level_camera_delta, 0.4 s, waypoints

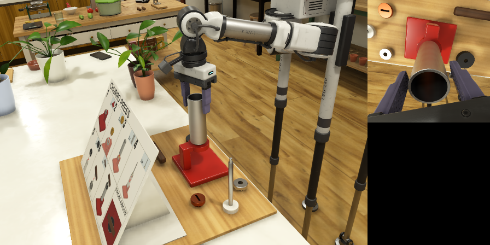R 5 419 794, 0 100 0, -71 0 71, 62. Base. Camera 648, -4 51 86, 100 7 0

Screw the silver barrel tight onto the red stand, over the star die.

R500500500500397501500 B500499500
